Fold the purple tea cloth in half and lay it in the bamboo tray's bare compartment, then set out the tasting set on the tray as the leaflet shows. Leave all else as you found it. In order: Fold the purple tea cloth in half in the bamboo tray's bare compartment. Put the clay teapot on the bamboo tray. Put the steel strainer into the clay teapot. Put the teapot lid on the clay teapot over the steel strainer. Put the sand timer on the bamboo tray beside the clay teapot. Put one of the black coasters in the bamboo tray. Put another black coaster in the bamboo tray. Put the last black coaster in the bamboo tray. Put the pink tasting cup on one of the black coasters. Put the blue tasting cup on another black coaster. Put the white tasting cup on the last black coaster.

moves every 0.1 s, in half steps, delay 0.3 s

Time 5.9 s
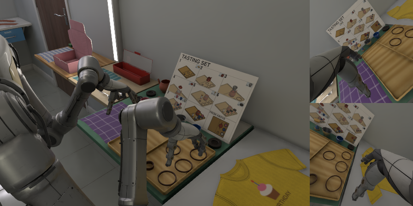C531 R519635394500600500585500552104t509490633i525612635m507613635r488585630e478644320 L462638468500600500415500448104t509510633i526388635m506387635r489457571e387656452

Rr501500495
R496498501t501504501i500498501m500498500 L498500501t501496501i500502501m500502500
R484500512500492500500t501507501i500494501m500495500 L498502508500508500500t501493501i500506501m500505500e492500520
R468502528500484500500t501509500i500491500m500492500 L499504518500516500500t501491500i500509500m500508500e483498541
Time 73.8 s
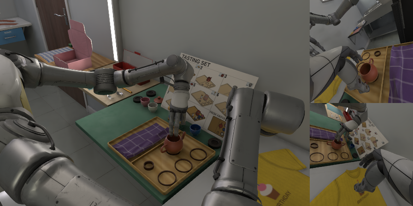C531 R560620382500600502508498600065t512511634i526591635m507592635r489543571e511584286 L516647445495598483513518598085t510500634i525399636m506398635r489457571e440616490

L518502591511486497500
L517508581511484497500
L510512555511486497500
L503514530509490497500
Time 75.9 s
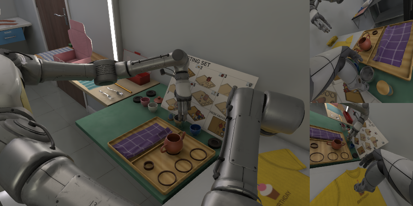C531 R560620382500600501508499600065t512511634i526591635m507592635r489543571e511584286 L525654481500600498491502600076t511495634i525403636m506403635r489457571e440609495

Li500501500
hold
hold
Lt501496500i500502500m501504500
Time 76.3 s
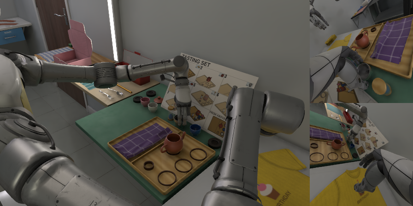C531 R561620382500600501508499600065t512511634i526591635m507592635r489543571e511584286 L525661481500600498491502600067t512490634i525406636m506406635r489457571e440611493

Lt501495500i500504500m501505500
Lt501495500i500504500m500505500
Lt501495501i500504500m500505500
Li500505500m500505500
Lt501496500i500505500m500505500
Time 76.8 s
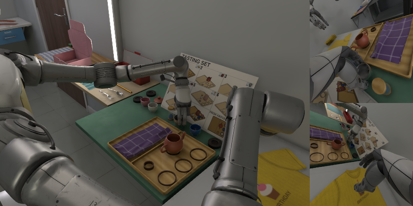C531 R560620382500600501508499600065t512511634i526591635m507592635r489543571e511584286 L525661481500600498491502600065t512489634i525408636m507409635r489457571e440611493

Lt500501500i500505500m500501500
Li501500500
Lt500495499i500501499m500503499
Lt501489499i500503500m500505499r500500497
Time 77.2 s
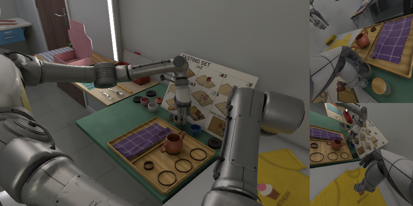C531 R560620382500600501508499600065t512511634i526591635m507592635r489543571e511584286 L525661481500600498491502600054t513484634i525414636m507415636r489457571e440611493

Lt501487499i499506500m500506499
Lt501489499r500500497
Lt501488499i499507499m500508499r500500497
Lt501488499r500500497
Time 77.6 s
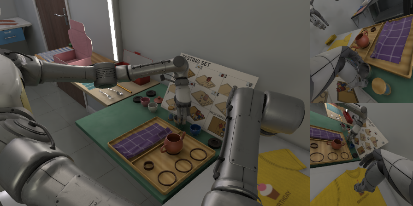C531 R560620382500600501508499600065t512511634i526591635m507592635r489543571e511584286 L525661481500600498491502600053t513484634i526415635m507415635r489457570e440611493

Lt501488498r500500497
Lt501487498i500506499m500506498r500499497
Lt501487498r500499497
L494490498t501487498r500499497
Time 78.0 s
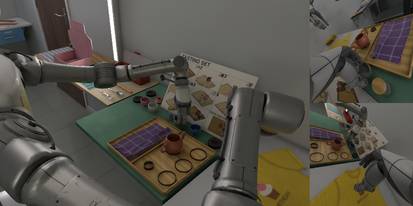C531 R560620382500600501508499600065t512511634i526591635m507592635r489543571e511584286 L525661481500600498491502600051t513484634i525416636m507416636r489457566e440611493

L495472496500498500500t501488499r500499498e502486507
L493452488500492500500t501488499
L492434472500482500500t501488499m499506499r500498499
L485430454500474500500t501487498
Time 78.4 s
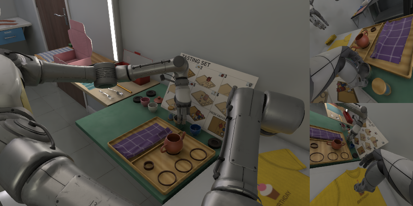C531 R561620382500600501508499600065t512511634i526591635m507592635r489543571e511584286 L525660481500600498491502600051t513484634i526416635m507416635r489455562e440611494

L480436435498472499500t501487498
L478448422498472499500t501487499
L479460412498474499500t501488499
L476472409498478501500t500488499
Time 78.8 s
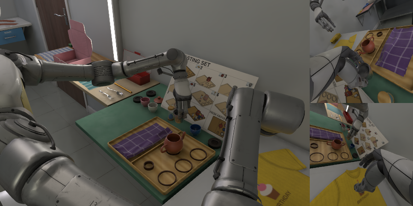C531 R561620382500600502508499600065t512511634i526591635m507592635r489543571e511584286 L524650477500600499482501598051t513484634i526416635m507416635r489454561e436612499

L474480406498480501500t500487499
L476486409500480500500t500487499
L478494414500478500500t500487498
L483502434498478499500t500487498
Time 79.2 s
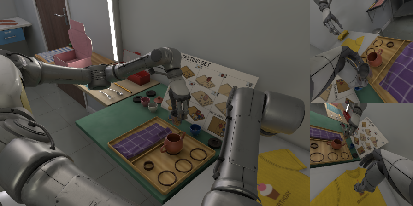C531 R560620382500600502508499600065t512511634i526591635m507592635r489543571e511584286 L519639457501600499461501592051t513484634i526416635m507416635r489453560e431618500

L489508461498482499500t500488498
L493508483498490499500t500488498
Lt500488499
Lt500488499
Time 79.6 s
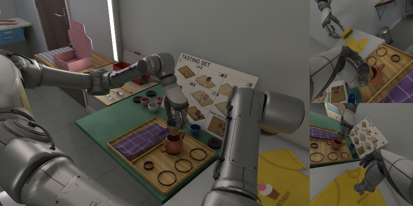C531 R560620382500600502508498600065t512511634i526591635m507592635r489543571e511584286 L515638440501600499447501585051t513484634i526416635m507416635r489453560e431623496

L498498501t500488499m500506499
Lt500487498
Lt500487498
Lt500487498
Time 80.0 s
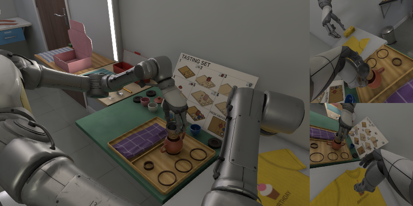C531 R560620382500600501508499600065t512511634i526591635m507592635r489543571e511584286 L514640438501600498443502582051t513484634i526416635m507416635r489453560e430626495

L497498503t500488498
Lt500488498
L498500501t500488499
Lt500488499
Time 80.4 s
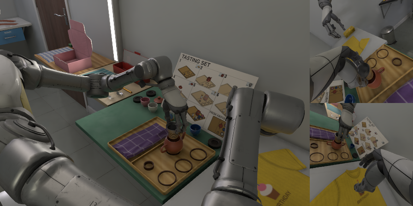C531 R560620382500600501508499600065t512511634i526591635m507592635r489543571e511584286 L514640438501600498443502582051t513484634i526416635m507416635r489453560e430626495

Lt500488499
Lt500487498
L498506501500498500500t500487498
L499516504t500487498
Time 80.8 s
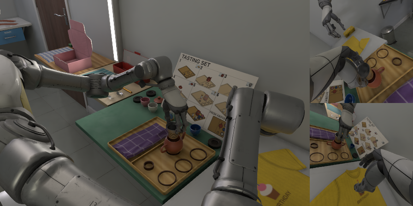C531 R560620382500600501508499600065t512511634i526591635m507592635r489543571e511584286 L514640438501600498443502582051t513484634i526416635m507416635r489453560e430626495

L499522504t500488499
L498526501t500488499
L496532501t500488499
L498536501t500487498
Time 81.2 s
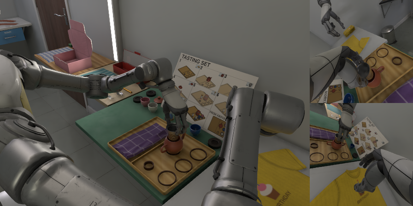C531 R560620382500600501508499600065t512511634i526591635m507592635r489543571e511584286 L515642438501600498442502582051t513484634i526416635m507416635r489453560e429626495

L498530501t500487498
L498522501t500488498
L496510499t500488498
L496502499t500488498
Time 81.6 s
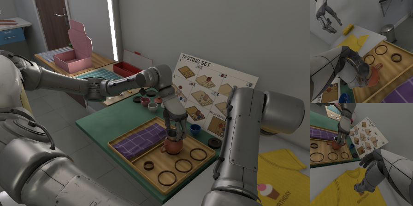C531 R560620382500600501508499600065t512511634i526591635m507592635r489543571e511584286 L515650438501600498442502582051t513484634i526416635m507416635r489453560e427630494

Lt500488499
L498498501t500488499
Lt500491499i499504500m500505499
Lt500497500i500501500m500502500
L498496501t500501500i500499500m500499500
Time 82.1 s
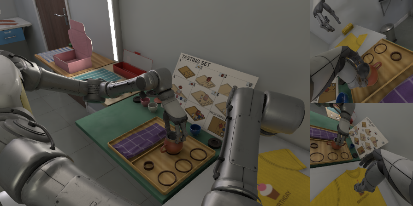C531 R560620382500600502508499600065t512511634i526591635m507592635r489543571e511584286 L515652438501600498442502582051t513484634i526416635m507416635r489453560e426631494

hold
Lt500501500i500499500m500499500
Li500499500m500499500
Lt500503500i500497500m500497500
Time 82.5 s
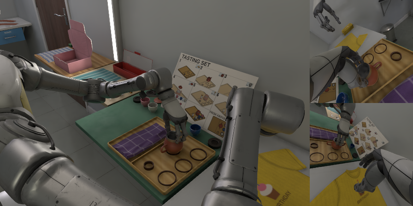C531 R560620382500600501508499600065t512511634i526591635m507592635r489543571e511584286 L515652438501600498442502582054t513485634i526415635m507415636r489453560e427631494

Lt499504500i500495500m500495500r500501503
L496494499r500501506
L496478499t500501500r500501506
L497462503500496500500r500501506
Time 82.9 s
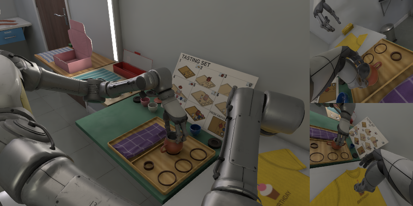C531 R560620382500600501508499600065t512511634i526591635m507592635r489543571e511584286 L515652438501600498442502582057t513486634i526414635m507414636r489453560e427631494

L493462517500482500500r500502504
L486472538500470500500r500502504
L478484566500468500500
L469494593500470500500
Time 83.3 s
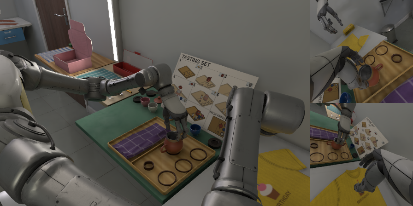C531 R561620382500600501508499600065t512511634i526591635m507592635r489543571e511584286 L515648438501600498441502581063t512489634i526410635m507410636r489455567e427629495

L466500605500470500500
L467500607500470500500
L468500605502470501500
L465502607502466501500
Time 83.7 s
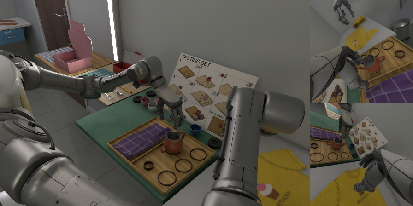C531 R560620382500600502508498600065t512511634i526591635m507592635r489543571e511584286 L510644454501600498423502564063t512489634i526409635m507410636r489457571e419630501

L465502607500464500500
L465502607500464500500
L467500607502464501500
L467502607502464501500e453502517
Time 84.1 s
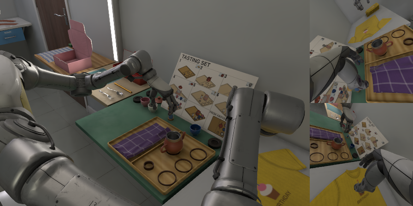C531 R561620382500600502508498600065t512511634i526591635m507592635r489543571e511584286 L503644477502600499410502544063t512489634i526409635m507410636r489457571e406631510

L467502607502468501500e456502514
L468502605500470500500
L469500608500470500500
L472502606502472501500
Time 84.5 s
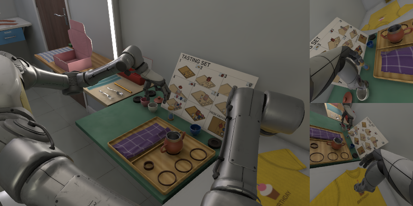C531 R560620382500600502508498600065t512511634i526591635m507592635r489543571e511585286 L497645500502600499402502519063t512489634i526409635m507410636r489457571e393632515

L479504604502468501500
L487506596502464499500
L500506575502462499500
L515506555502462501500
